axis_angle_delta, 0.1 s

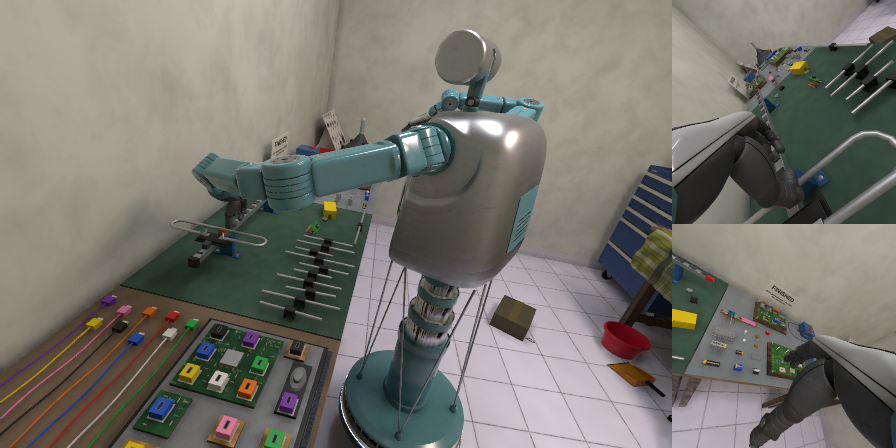R 414 -401 1085, 0 0 -100, 100 0 0, 96, tips 15 -12 123, 21 106 124, 4 106 125. L 492 415 894, 2 -3 -100, -52 85 -3, 16, tips 17 -24 107, 18 -66 108, 7 -44 71. Base. Camera -285 946 1376, 55 -71 -44, -74 -66 14

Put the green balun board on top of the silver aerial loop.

right position: 0.0 0.0 0.0; rotation: 0.06 -1.00 0.03 0.2
left position: -0.4 -5.4 0.9; rotation: 0.56 -0.83 0.00 4.5; gripper: 1.2; thumb: 0.1 -0.4 0.0; index: 0.0 0.0 0.0; middle: 0.0 0.0 0.3
base: 0.0 0.0 0.0
